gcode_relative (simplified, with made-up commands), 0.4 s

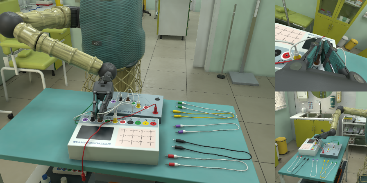R 762 242 123, 92 17 -36, 18 -98 -1, 11. Camera 1505 591 664, -85 -22 -48, -26 97 2

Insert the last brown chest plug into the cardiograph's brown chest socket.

G91 G1 X-7.6 Y-1.2 Z2.1 A-1.3 B6.0 C-0.2 S0.0
